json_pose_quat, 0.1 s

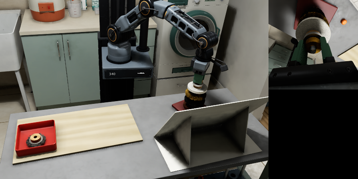R 517 335 188, 0 0 -100, 82 -57 0, 33. Camera 1489 -114 814, -82 12 -57, 12 99 4
{"arm": {"position": [0.517, 0.335, 0.188], "rotation": [0.000, 0.885, 0.465, -0.001], "gripper": 0.033}}

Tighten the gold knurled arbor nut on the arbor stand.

{"arm": {"gripper": 0.046}}
